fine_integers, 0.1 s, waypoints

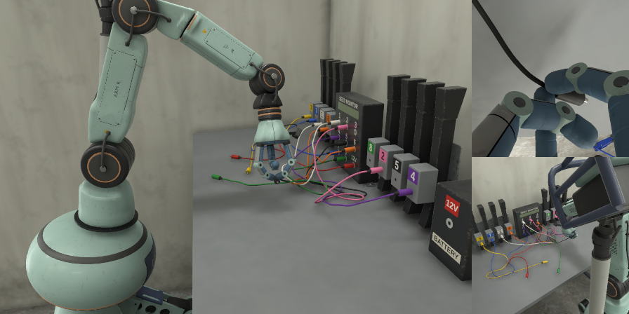R 383 -94 74, -1 -34 -94, -4 -94 34, 13, tips 0 28 102, 8 -1 135, -8 -1 135. Base. Camera 202 -946 447, 9 94 -33, 99 -12 -6
38316,-9448,7401,27890,-555,-19,1318,0,2792,10244,805,-78,13506,-762,-137,13490,0,0,0

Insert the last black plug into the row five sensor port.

41964,-13895,10139,27646,3626,662,1434,0,2799,10237,-799,-239,12502,807,-305,12484,4,49,0
